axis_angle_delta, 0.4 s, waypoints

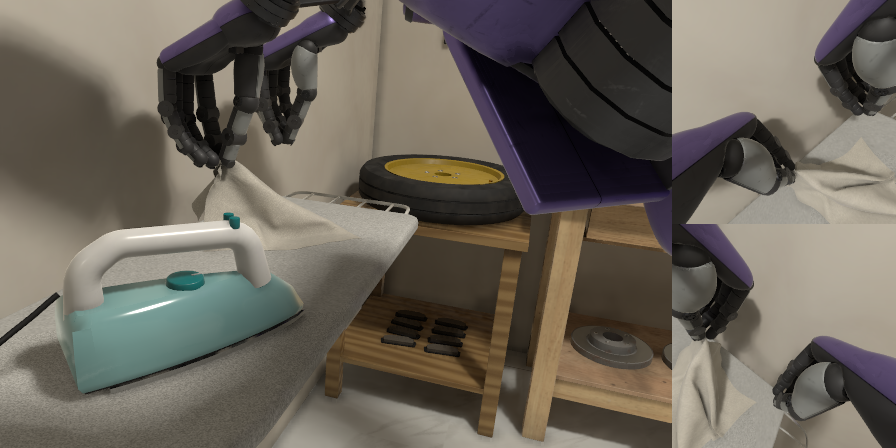R 898 266 1037, 0 0 -100, 66 75 0, 0, tips 25 73 217, 37 92 220, 7 90 219, -22 92 213, -48 96 191. L 739 434 1035, 0 0 -100, -78 -63 0, 0, tips 26 -72 218, 37 -94 221, 6 -88 220, -22 -88 213, -48 -92 191. Camera -170 672 1215, 85 -42 -30, -43 -90 5

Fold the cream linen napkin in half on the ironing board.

right position: 0.0 0.1 0.1; rotation: 0.58 -0.13 -0.81 0.5; thumb: 0.1 0.3 -0.1; index: -0.1 -0.2 -0.1; middle: 0.0 0.0 0.0; ring: 0.0 0.0 0.0; little: 0.0 -0.1 0.0
left position: 0.0 0.0 0.0; rotation: 0.91 0.17 -0.39 0.3; thumb: 0.3 -2.9 -1.1; index: -0.2 1.8 -0.7; middle: 0.1 0.8 -0.4; ring: 0.0 -0.1 0.0; little: 0.0 0.0 0.0
